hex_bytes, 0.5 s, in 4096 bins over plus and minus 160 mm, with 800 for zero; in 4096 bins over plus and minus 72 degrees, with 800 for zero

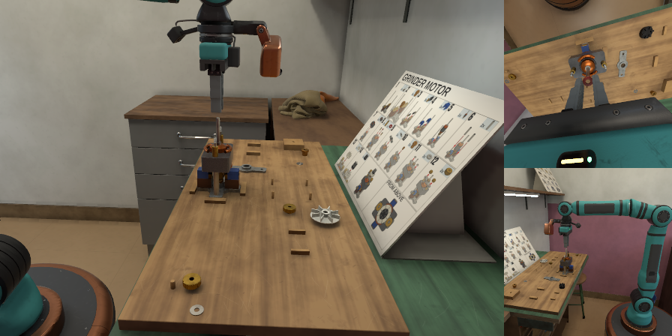R -68 149 704, 0 100 0, 4 0 100, 18. Camera 357, 1 38 93, 100 -2 0

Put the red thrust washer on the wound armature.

80080284B7F9803801ECE
